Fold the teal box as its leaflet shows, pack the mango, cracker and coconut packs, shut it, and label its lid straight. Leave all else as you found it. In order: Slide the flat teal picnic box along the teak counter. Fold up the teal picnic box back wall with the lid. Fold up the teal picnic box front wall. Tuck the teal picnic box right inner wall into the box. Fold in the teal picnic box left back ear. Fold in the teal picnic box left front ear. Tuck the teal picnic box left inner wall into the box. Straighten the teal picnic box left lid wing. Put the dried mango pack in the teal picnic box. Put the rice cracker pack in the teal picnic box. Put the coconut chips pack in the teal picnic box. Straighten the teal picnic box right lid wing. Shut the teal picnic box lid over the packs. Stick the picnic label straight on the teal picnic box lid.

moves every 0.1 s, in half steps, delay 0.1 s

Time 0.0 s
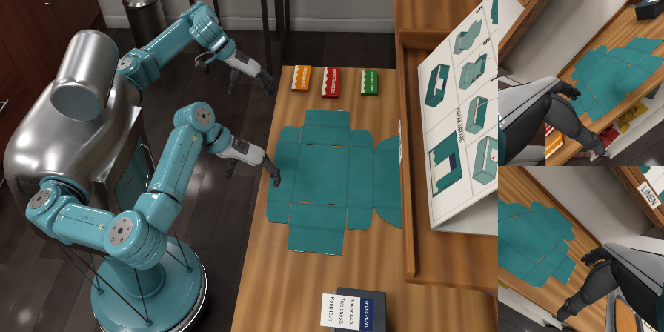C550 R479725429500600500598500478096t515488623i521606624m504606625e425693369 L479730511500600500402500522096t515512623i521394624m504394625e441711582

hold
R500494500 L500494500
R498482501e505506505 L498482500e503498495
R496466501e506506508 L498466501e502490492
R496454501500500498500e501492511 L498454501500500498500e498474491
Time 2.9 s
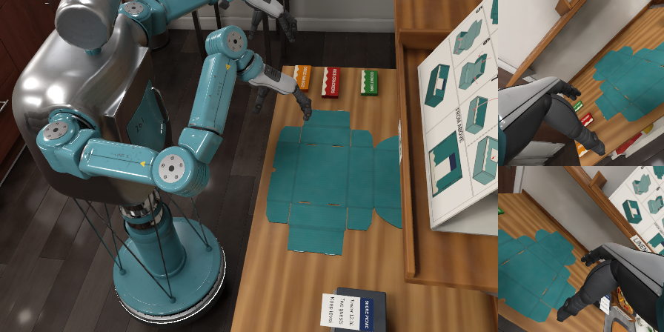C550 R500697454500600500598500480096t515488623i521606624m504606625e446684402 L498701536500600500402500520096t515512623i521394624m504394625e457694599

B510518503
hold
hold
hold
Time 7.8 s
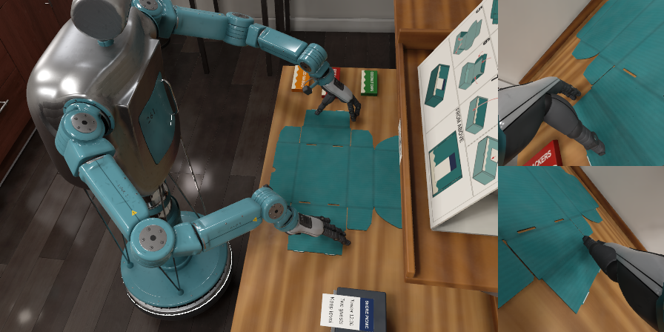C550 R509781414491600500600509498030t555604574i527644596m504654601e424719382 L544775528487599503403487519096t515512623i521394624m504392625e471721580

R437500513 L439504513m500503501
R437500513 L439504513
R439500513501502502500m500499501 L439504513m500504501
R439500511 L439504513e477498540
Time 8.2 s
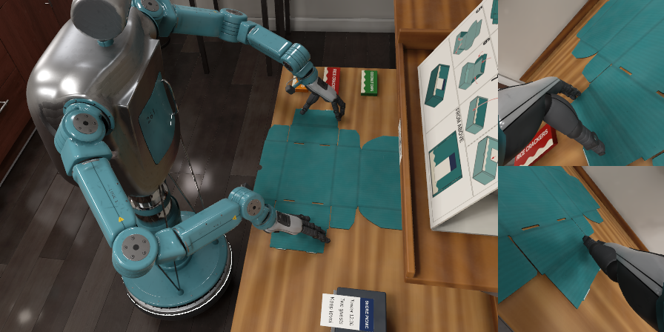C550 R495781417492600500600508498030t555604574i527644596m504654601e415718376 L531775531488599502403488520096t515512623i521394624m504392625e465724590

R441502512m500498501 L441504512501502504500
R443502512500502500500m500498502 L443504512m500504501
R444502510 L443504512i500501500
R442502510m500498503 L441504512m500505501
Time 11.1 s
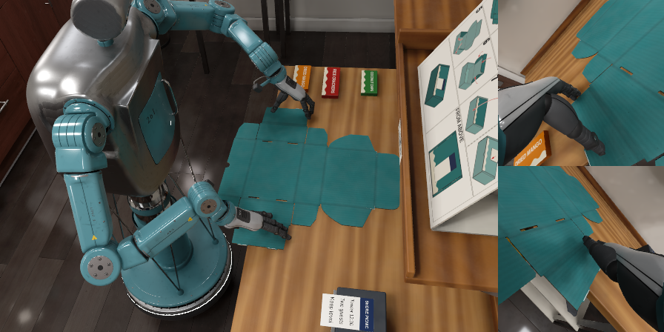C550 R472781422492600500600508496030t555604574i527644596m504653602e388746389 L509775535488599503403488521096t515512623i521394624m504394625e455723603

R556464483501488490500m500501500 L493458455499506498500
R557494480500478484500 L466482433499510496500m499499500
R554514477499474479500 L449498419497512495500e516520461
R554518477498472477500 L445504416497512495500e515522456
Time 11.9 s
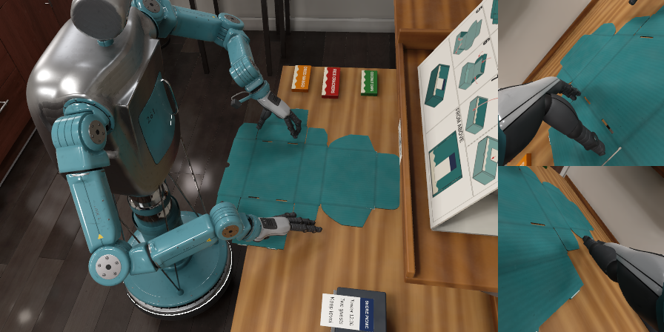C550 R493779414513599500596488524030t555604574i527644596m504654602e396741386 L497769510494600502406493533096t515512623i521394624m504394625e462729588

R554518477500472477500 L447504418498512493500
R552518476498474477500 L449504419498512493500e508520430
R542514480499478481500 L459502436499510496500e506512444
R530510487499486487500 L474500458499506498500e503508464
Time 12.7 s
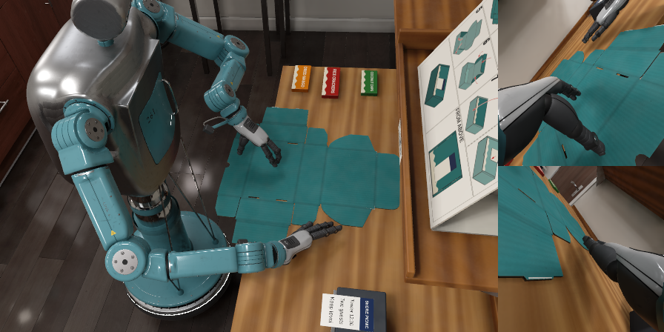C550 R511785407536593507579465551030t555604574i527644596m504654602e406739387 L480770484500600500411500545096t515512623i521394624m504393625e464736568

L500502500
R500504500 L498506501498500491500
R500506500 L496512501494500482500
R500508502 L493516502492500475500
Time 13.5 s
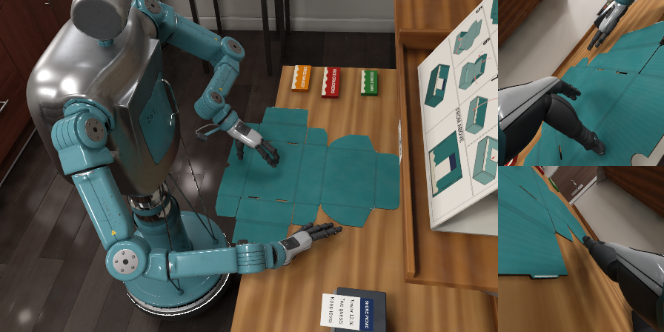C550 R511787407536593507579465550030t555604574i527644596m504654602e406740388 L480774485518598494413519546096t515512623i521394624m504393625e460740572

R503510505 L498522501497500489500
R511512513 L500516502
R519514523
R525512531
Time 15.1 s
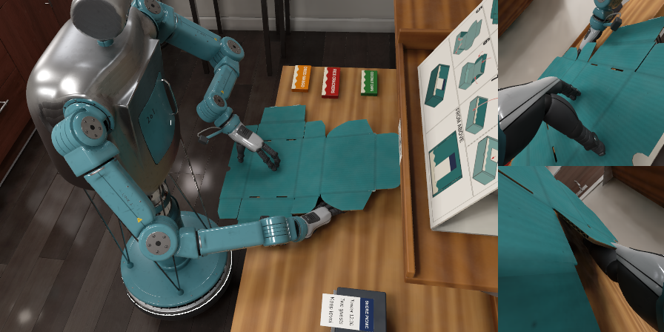C550 R526790428536593508578466552030t554604574i527644597m504654602e421743402 L480777485516599495413516546096t515513623i521394624m503393625e460740571

R505486514498494500500t500500501 L504508499507500522500
R502462507500484500500t501500500i501500500 L500510498506500518500m502502501
R499436496500474500500 L498512500503502511500
R499422489500470502500 Lm503503502
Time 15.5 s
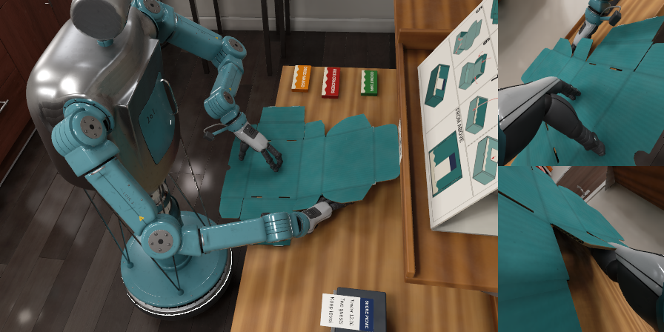C550 R526787431535593510575466557030t556604575i526643597m504654602e423741401 L481776485503600499411503546096t515512623i521394624m502392624e462738569

R497422495501466504500 Lm504503503
R494436509502466509500t500500499 L496518501
R492452523501466511500t502500499 Lm504503503
R477466533503466511500t502500499
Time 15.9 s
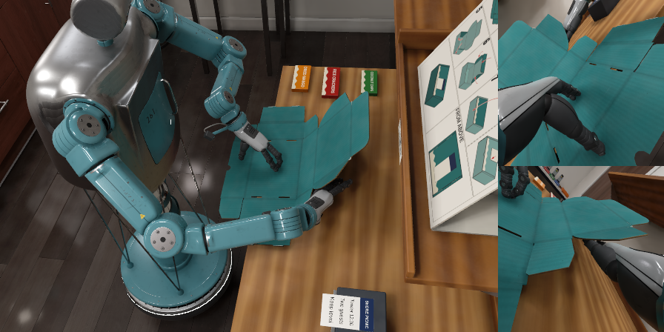C550 R525772430529594518560468574030t555604575i527643597m504654602e429734398 L481776485503600499411503546096t515512623i521394624m503393625e462738570

R457474538508466510500t502500499 Lm503502501
R443488543510464509500
R440504549509464506500t503500499 Lm502501501
R445518552505468503500
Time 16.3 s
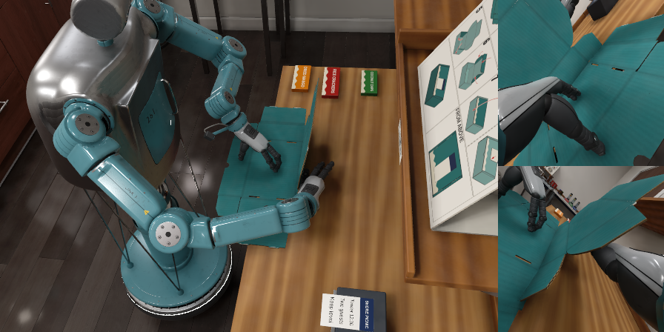C550 R517766439516595528541467585029t554604575i527643597m504654602e432731398 L481777485503600499411503546096t515512623i521394624m505395626e462738570

R450528551502474500500
R456534542500480500500t502499500 Lm502500501
R463536532500486500500t504498500
R477526517 Lm502500500
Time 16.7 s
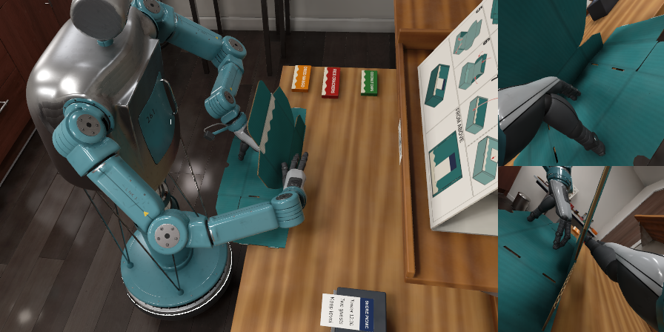C550 R505771450509594533524466591028t554605573i527643597m504654602e429735400 L481776485503600499411503546096t515512623i521394624m505395626e462738570

R492512506500498500500 Lm501500500
Rt502499501
Rt502499501
R502500499
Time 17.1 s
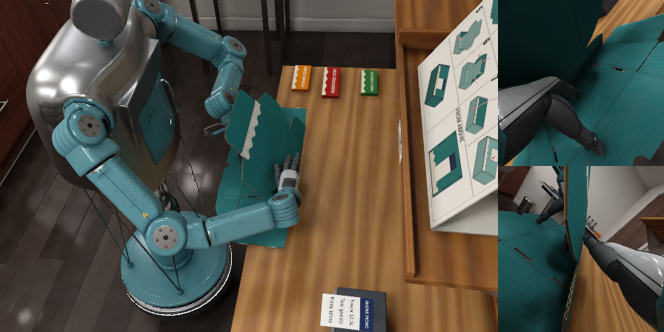C550 R502774452508594534521465591029t556604573i527643597m504654602e428737401 L480777485502600499411503546096t515512623i521394624m505394625e462738570

R520482485498510500500
R542462465498522500500t502498501 Lm500499501
R551464453498530500500
R548480450499534498500t502499501
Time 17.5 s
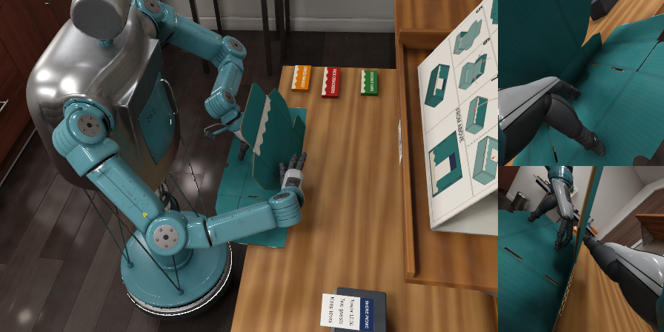C550 R505771450509594533526466590030t556604574i527643597m504654602e429735400 L480777485502600499411502546096t515512623i521394624m505394625e462738570

R542494451497534497500e490490481
R533506451493532496500 Lm500499500
R519514443490526498500 Lm500499500
R500522430492520500500t499500500
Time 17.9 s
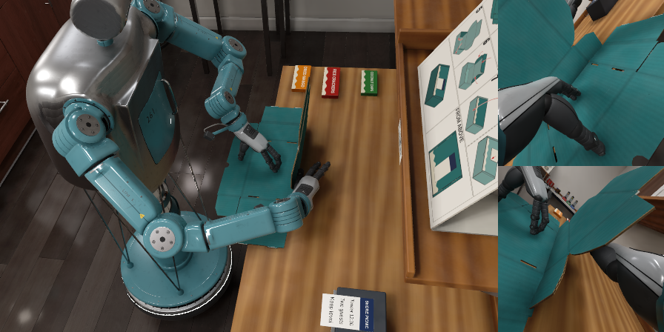C550 R516768438519595526549468581031t558603575i527643597m504654602e428733396 L480777484502600499412502547096t515512623i521394624m504394625e462738570

R483528421493514502500
R470534418493508504500t498501499
R458544429492498508500
R448556447493490513500
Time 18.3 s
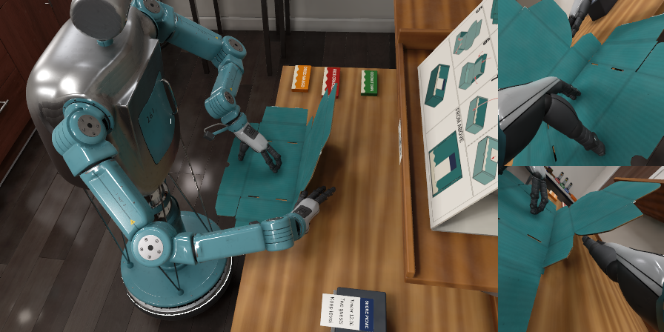C550 R513773421520596518558474577030t556603575i527643597m504654602e421733391 L480777484502600499412502547096t515512623i521394624m504393625e462738570

R439548472495488513500 Lm500501501
R434530493495486511500
R434508514497484505500
R439492528500484502500
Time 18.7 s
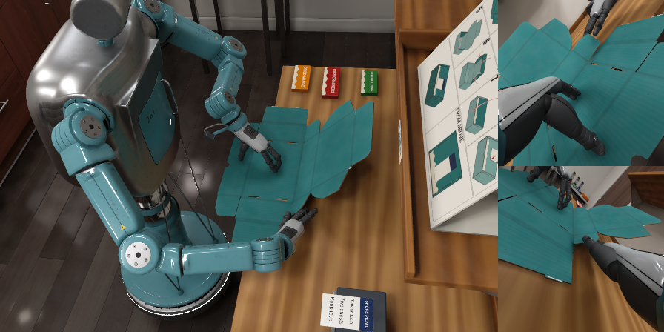C550 R500783414510598515554482582030t556604574i527643597m504654602e414734387 L480777484502600499412502547096t515512623i521394624m504393625e462738570

R460482541500478500500 Lm500502501
R485480552500470500500
R509486562500468502500i501501499 Lm501502501
R523494564501472502500
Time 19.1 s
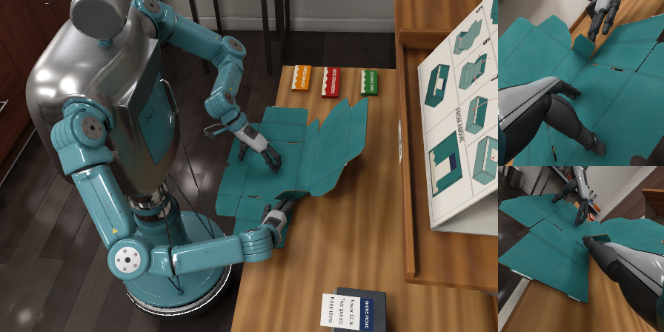C550 R491780422508598515540483590029t556604574i526643597m503653603e411734385 L480777484502600499412502547096t515512623i521394624m504393625e462738570

R505496522502484500500m502501498e523494508
R472498464502498499500m501497502 Lm500503501
R447500433502506499500m500501498
R439500433504510499500m500500499 Lm500503502
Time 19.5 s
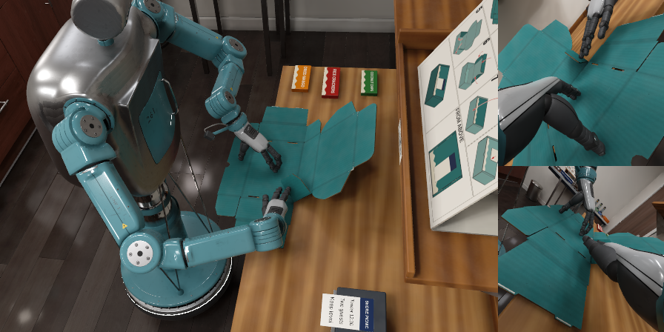C550 R490778426505598517528482594029t556604574i527644596m505651605e414733386 L480777485502600499412502547096t515512623i521394624m505393625e462738570

R431502447507514498500m500504494
R424506460509518498500
R444506477506512500500
Lm500503501
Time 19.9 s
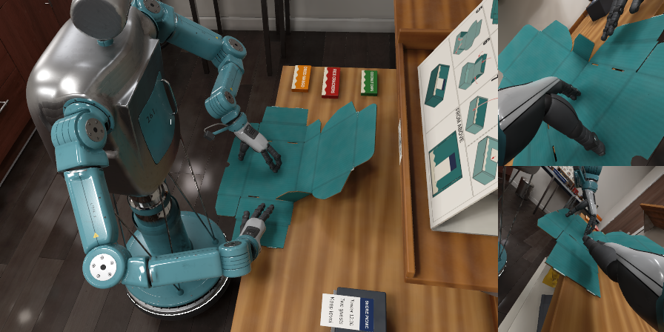C550 R475779414509597521537477590028t556604574i527644596m505650607e395731377 L480777484502600499412502547096t515512623i521394624m504393626e462738570

R500502500500502500500
hold
hold
hold
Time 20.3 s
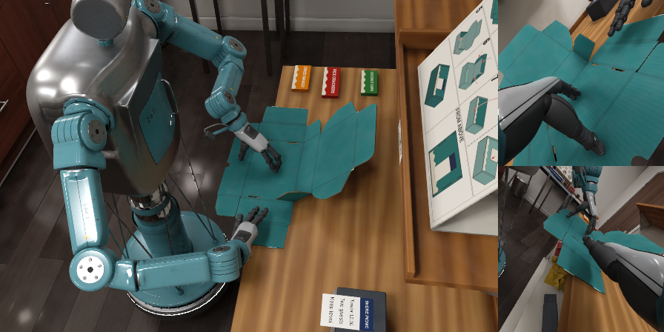C550 R472779414510597522540476589029t556604574i527644596m505650606e391730376 L480777484502600499412503547096t515512623i521394624m504393626e462738570

Re500510506
Re500524516 Lm500503500
Re498534524
Re499538529
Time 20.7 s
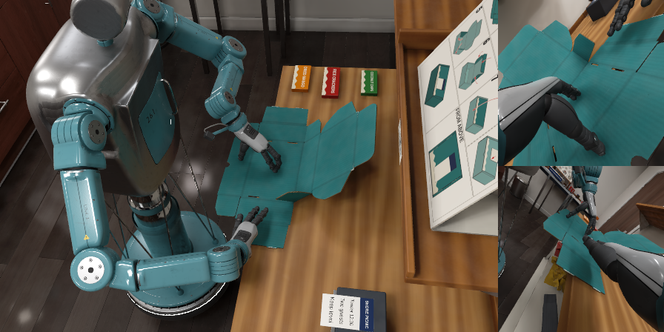C550 R473779414510597522540476589029t556604574i527644596m505650606e391732377 L480777484502600499412502547096t515512623i521394624m504393625e462738570

Lm500504501
Re501512511
hold
hold
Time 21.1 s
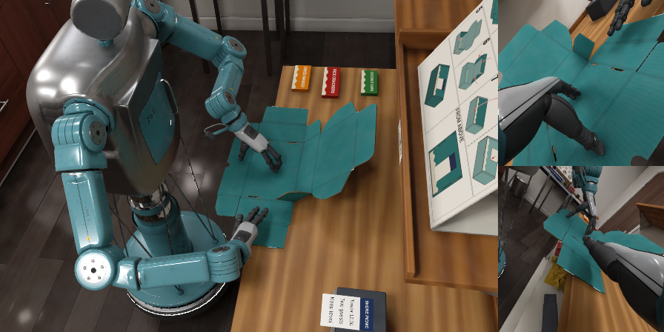C550 R472779413510597522540476589029t556604574i527644596m505650606e391737381 L480777484502600499412502547096t515512623i521394624m504393625e462738570

Lm500504502
hold
R487502509502502499500 L500498502t500495501i500505501m500507501
R464504526505506497500 L501476504503504505500m500506500
R447504538507510496500 L507466504501514502500t500495501i500505501e520474509
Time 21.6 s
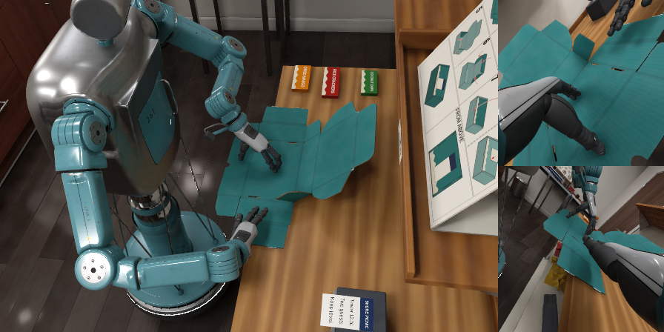C550 R472779414510597522540475588029t556604574i527644596m505650606e390738382 L480777484501600499412502547096t515511623i521395625m504394625e462738570

R439504544507512496500 L513476505500526500500t500491502i500506501m500501500
R439506544507512496500 L519492507500534500500t500499500i500501500m500501500
R441506545508510494500 L523498508500536500500
R441506543510510494500 L521498507500536500500
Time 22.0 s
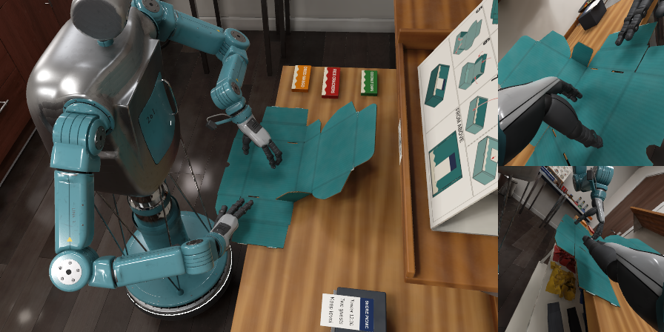C550 R459780423516595526546470583029t556604574i527644596m505650606e373738382 L483772486501600500421501561087t515503625i521402626m504399625e465733574

R441506543509512496500 L520496509500538502500
R441506545507512496500 L520498509500538502500
R441506545507510496500 L521498507500538500500
R441506545507510496500 L521498507500538500500
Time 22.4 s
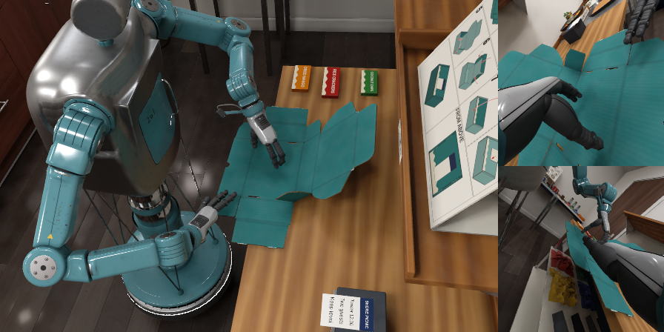C550 R447781433522593530552463577029t556604574i527644596m505650606e357736386 L487771487500600500441500581091t516506624i521400625m504400625e467727580

R441506543507510496500 L523498508500536500500
R443506543507510496500 L522498510500536500500
R445508544507510496500 L520498509500538500500
R453516546507508496500 L521498507500538500500
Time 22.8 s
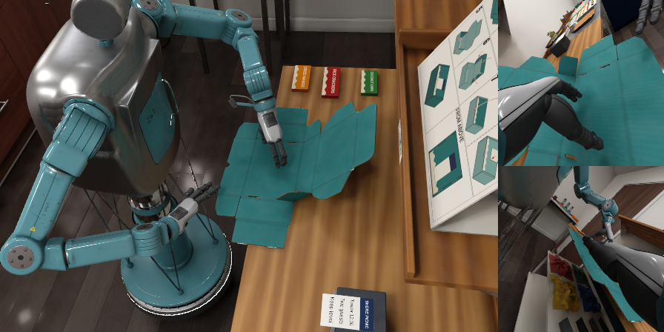C550 R434782442527590533556457571029t556604574i527644596m505650606e342734395 L492771489500600500466500594091t516506624i521400625m504400625e469721583

R468528545505506497500 L521498507500538500500
R482540545502504499500 L521498507500538500500
R494548546 L521498507500538500500
R501546537 L517498506500532500500
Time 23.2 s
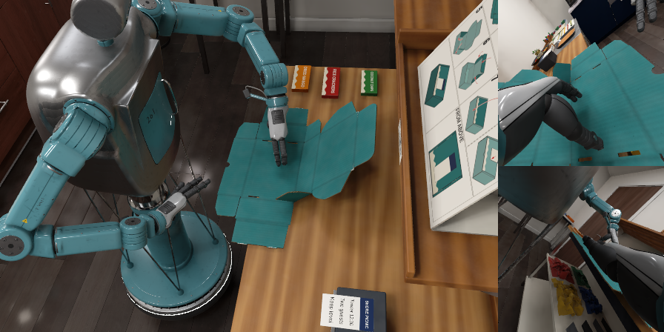C550 R427788452531588535559453566029t556604574i527644596m505650606e334734405 L497770491500600500493500600091t516506624i521400625m504400625e472718582

R502534525 L511498505500524500500
R500518515 L506500501500514498500
R500506506
hold
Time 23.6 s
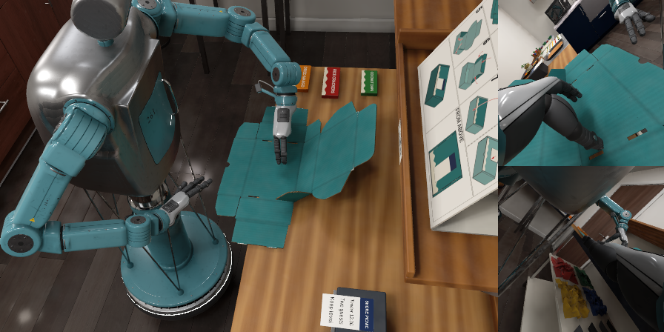C550 R427795458531588535559453566029t556604574i527644596m505650606e336739410 L499770492500600500511500599091t515506624i521400625m504400625e473717579

hold
R507518514500502500500 L504518501500502500500e501502496
R517532529 L508536500e499508489
R530528535500502500500 L506538500
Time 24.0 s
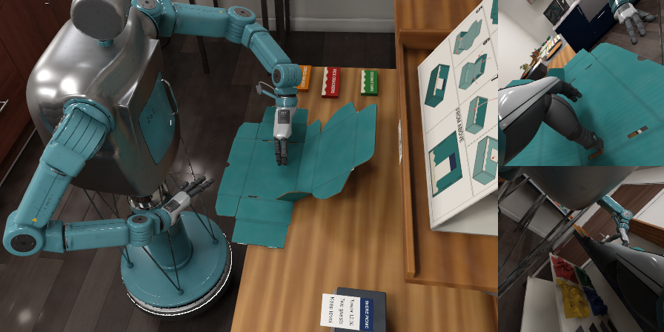C550 R428798461532588535559453565029t556604574i527644596m505650606e336740411 L500772492500600500513500599091t515506624i521400625m504400625e473717579

R542518529 L502530499
R552506524e539540526 L500524500
R555496520 L500524502
R538476512
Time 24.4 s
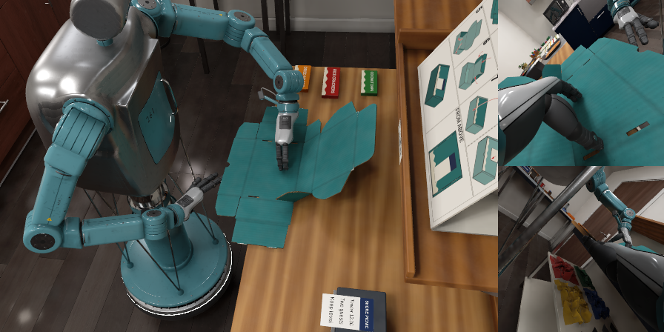C550 R438801467532588534560453565029t556604574i527644596m505651606e343748417 L500777491501600498513501599091t516507624i521400625m505401624e472720577

R520458503 L501524504m499498501
R513448497m499503496 Lm499497501
R518446494m499504495 Lt499498501m499496502
R529448493m498505493
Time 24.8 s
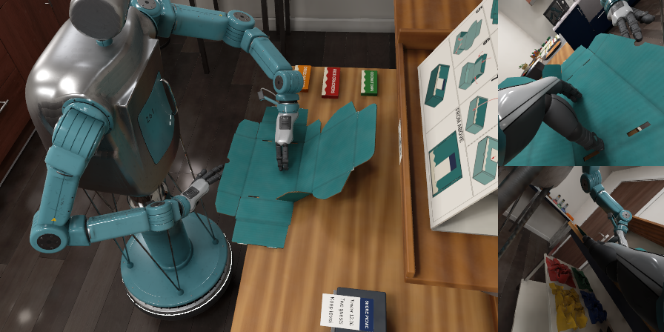C550 R442793468531589534560454565028t556604574i527644596m506648608e346751418 L501777491501600498513502599091t516508624i521400625m505402624e472720577

R535454492m498506491e523516506 Lm499495502
R546462491m497508489
R552470491m496509488 L499524504t498498500
R557480488m495509487 L499524504m499494501
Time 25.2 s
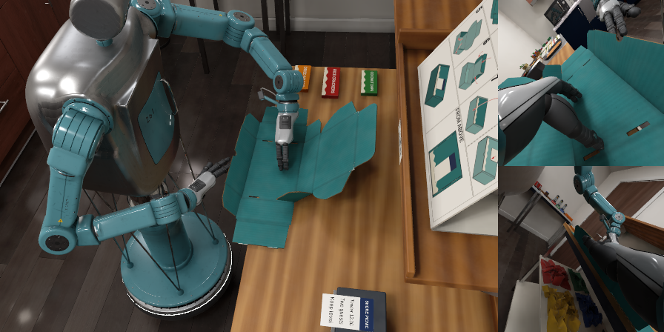C550 R449784466531589534559454566027t556604574i527644596m508647610e351754418 L501777491501600498513502599090t516507625i521400625m504402625e472720577

R559492488m494509486
R559504488m493507488 Lm499494501
R557516486m493506490 Lm499494501
R549528486m492507490
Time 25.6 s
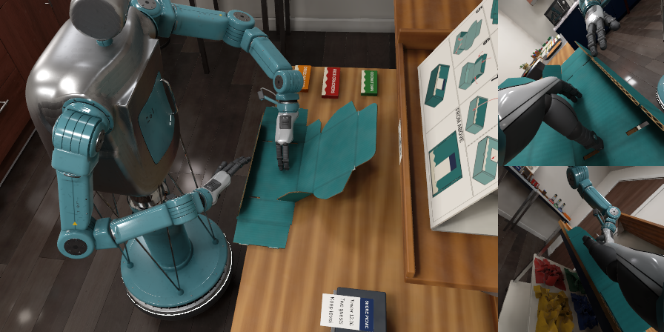C550 R460783464532588534559453566030t556604574i527644596m507654598e363758417 L501777491501600498513502599090t515506624i521400625m504401625e472720577

R543536486m492502498 Lm499493500
R531542485m492500502e522508510
R520542487m493497506e512506509
R511530488m493492511
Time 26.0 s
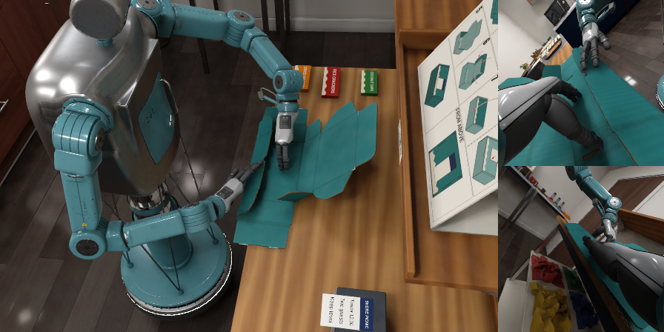C550 R467790462533588535558452566035t556604574i527644596m506663587e370760417 L501777491501600498513502599090t515506624i521400625m504401625e472720577

R508520492m491491513 Lm500493500
Rm490489515
Rm490488517 Lm500492500
R500510492i499498502m489487518 Lt499500500
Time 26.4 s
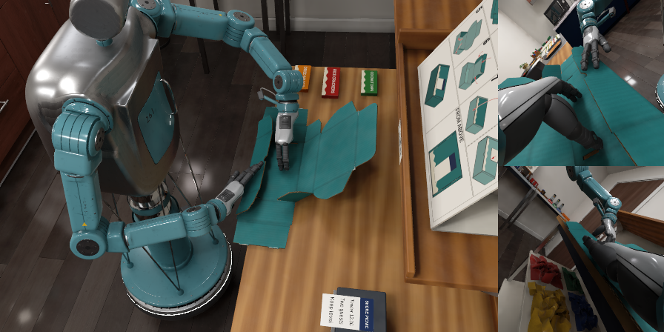C550 R468791461535587536556450566036t556604574i527645595m507664586e370760417 L501777491501600498513501599091t515506624i521400625m503400625e472720577

R477486484m489486519 L500524502503502503500m501494501
R449466472m489485519
R428468461m492487515 L499524504
R416482456m495491509 Lm500496501
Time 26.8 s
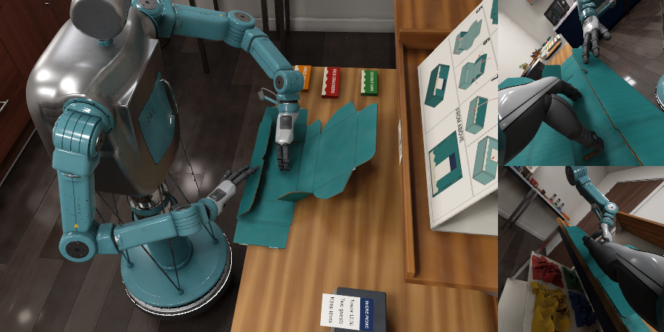C550 R462786459534587535558452566030t556604574i527643597m499654600e365757414 L501777491501600498513502599093t516507624i521400625m504398625e472720577

R419500444499502506500i500501499m496493506e419450471 Lt497499501m500498501
R427510432496502507500m498497503e429446471
R437516424494502509500m501498502e444448469 Lm500500501
R454518422491500510500m507506495e465458468
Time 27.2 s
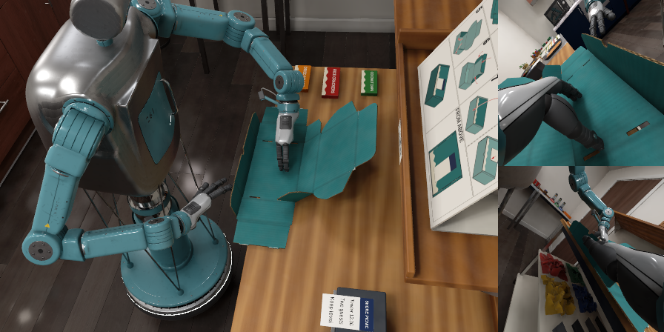C550 R444785445531589533561455566026t556604574i527644597m495645609e348747407 L501777491501600498513502599093t516507624i521400625m504396625e472720577

R493514430491500510500m508508493e503480466 Lm500501500
R531508442489498510500m507507493
R556496459487494511500 Lm500502500
R569484472484488513500 Lm500502501
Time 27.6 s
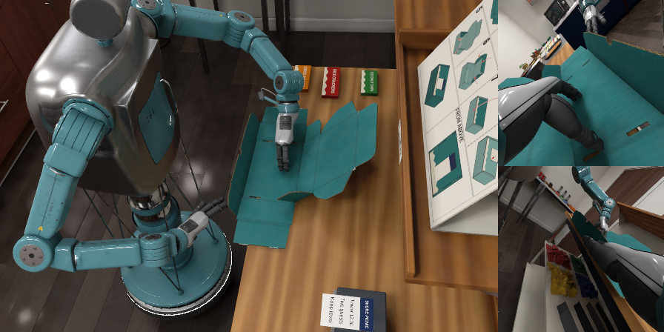C550 R444787431524593526563464569029t556604574i527644596m503652603e347742400 L501777491501600498513502599094t515507624i521400625m504397625e472720577

R572476485484482514500m500501499 Lt497497500m501503501
R569472497484474513500 Lt497497501m501503502
R563476506487468509500 Lm501504502
R557482511490466506500m498502498
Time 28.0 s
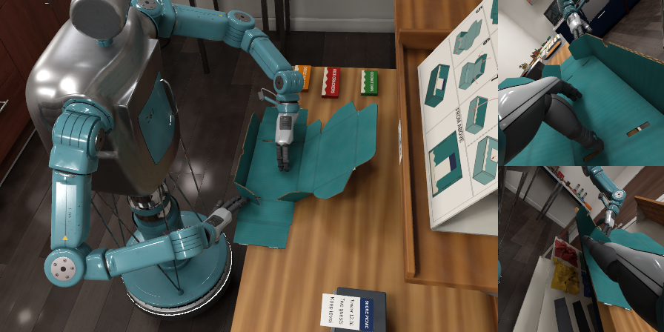C550 R457782428512598518552478582029t556604574i527644596m506652603e369743388 L501777491501600498513502599094t515508624i521400625m504397625e472720577

R553488520495464503500m498502498 Lm501505502
R548496529498464501500m498502498 Lt497496501
R533502541500470500500 Lm501506502
R516506550500478500500
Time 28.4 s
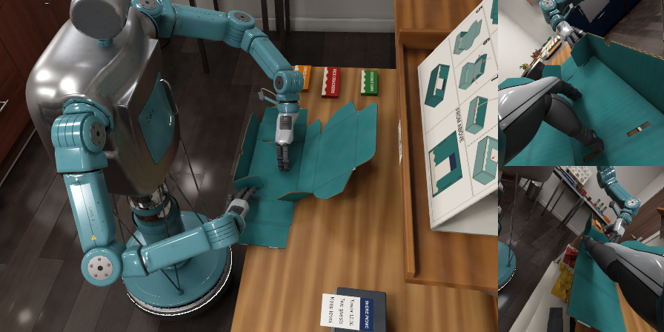C550 R468780433505598517529483594030t556604574i526643597m504654601e391744388 L501777491501600498513502599093t515507625i521400625m504397625e472720577

R508506535500488500500m501499500 Lm500507502
Ri501500500m501499501 Lt497496500
hold
R500500500 Lm500508501
